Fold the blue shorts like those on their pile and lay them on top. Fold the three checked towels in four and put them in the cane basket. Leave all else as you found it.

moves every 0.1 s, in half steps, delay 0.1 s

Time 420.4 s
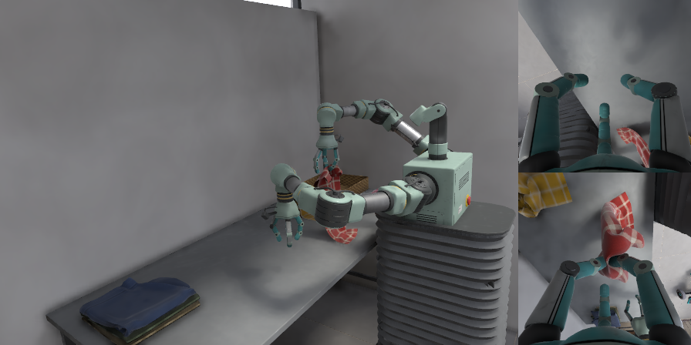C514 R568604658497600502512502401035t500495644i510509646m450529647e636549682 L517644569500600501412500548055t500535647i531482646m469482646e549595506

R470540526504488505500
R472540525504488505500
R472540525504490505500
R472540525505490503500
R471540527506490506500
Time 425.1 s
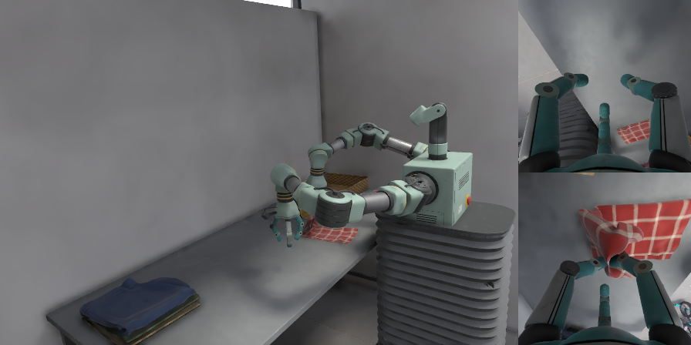C514 R556648664492599506543509410035t500495644i510509646m450529647e624574690 L517644569500600501412500548055t500535647i531482646m469482646e549595506

R539528479496496495500
R539530479496496495500
R537530478494496494500
R537530478494496494500
R537528478
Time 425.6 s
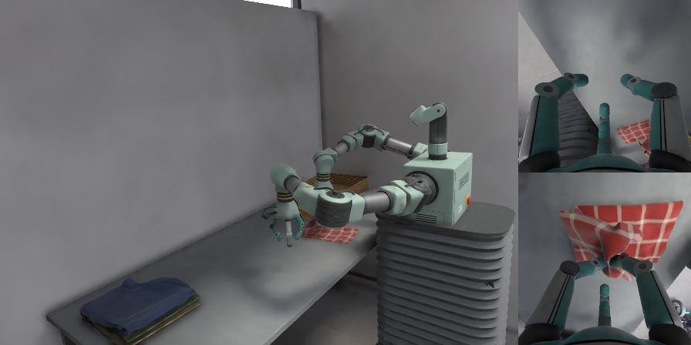C514 R563654660495600503546505411035t500495644i510509646m450529647e625576692 L517644569500600501412500548055t500535647i531482646m469482646e549595506

R537528478498498496500
R536528480498498496500
R536530480496498495500
R536530480496498495500
R536530480
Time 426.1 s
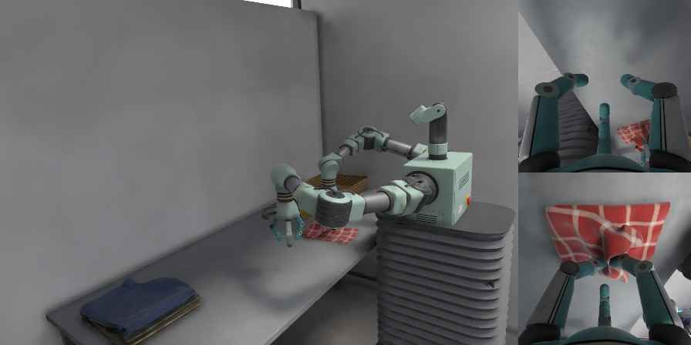C514 R570661655498600501547501412035t500495644i510509646m450529647e626579695 L517644569500600501412500548055t500535647i531482646m469482646e549595506

R533526481498498496500
R532524482
R528520485
R525516487
R520512491
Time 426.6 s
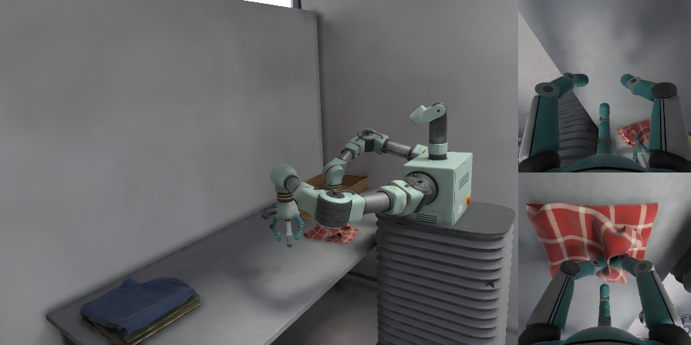C514 R576666652500600500548500412035t500495644i510509646m450529647e626582696 L517644569500600501412500548055t500535647i531482646m469482646e549595506

R514508492
R509504496
hold
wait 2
R503500499498500496500
R503500499494500491500
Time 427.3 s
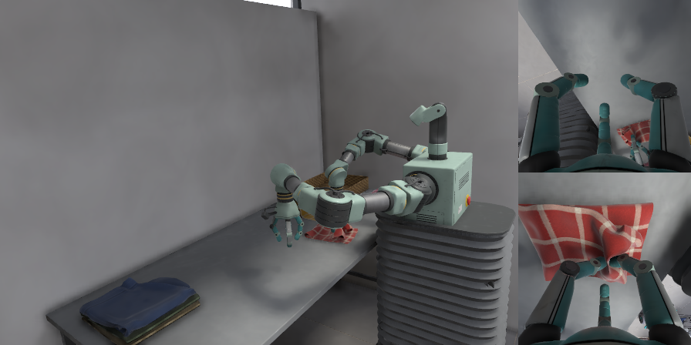C514 R578667651500600500548500412035t500495644i510509646m450529647e626582696 L517644569500600501412500548055t500535647i531482646m469482646e549595506

R503502499490502482500
R502504501486502477500
R503506502483500471500
R503506502481500469500
R504506500480500468500
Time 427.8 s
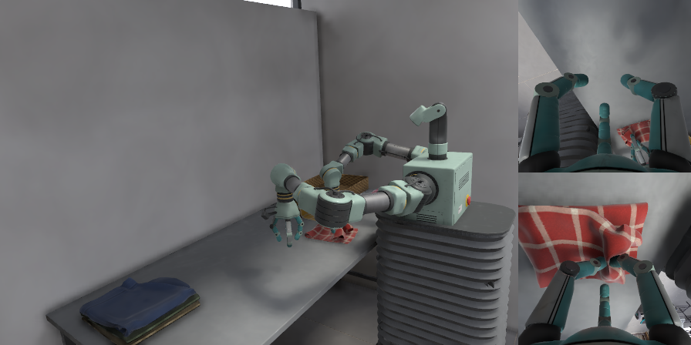C514 R578668651514599492547486413035t500495644i510509646m450529647e623587695 L517644569500600501412500548055t500535647i531482646m469482646e549595506

R503506499480500468500
R503506499480500468500
R503506499481500469500
R503506499481500469500
R504508500481500469500
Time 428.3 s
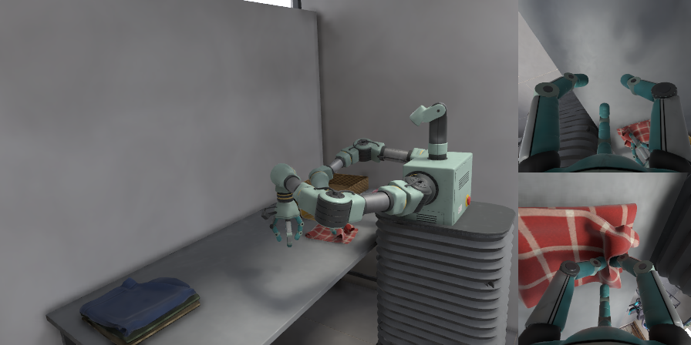C514 R579670651535591478541464416035t500496644i510509646m450529647e618594691 L517644569500600501412500548055t500535647i531482646m469482646e549595506

R503506499484500473500
R504504500488500481500
R503500499493500489500
hold
hold
